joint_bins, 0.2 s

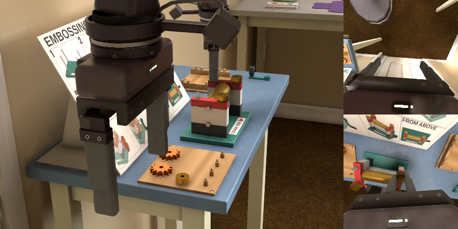R joints 102 41 -116 80 -73 12 -68, 555 -274 111, 0 0 -100, 30 -96 0, 23. L joints -19 125 12 105 -71 29 120, 433 420 243, 0 0 -100, 0 100 0, 110. Torso joints 728. Base. Camera 239 812 484, 34 -86 -39, -93 -35 -2

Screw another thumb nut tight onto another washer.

125 129 132 127 125 126 206 35 128 128 128 128 128 128 128 255 128 128 128 128
